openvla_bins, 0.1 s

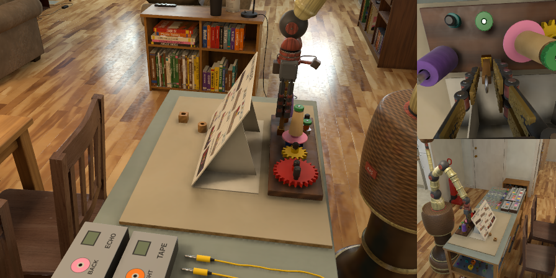R 244 -97 1315, -1 84 54, -15 53 -83, 24. Base. Camera 751, 0 -85 -53

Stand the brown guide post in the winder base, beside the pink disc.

128 118 122 128 128 128 47 128 128 128
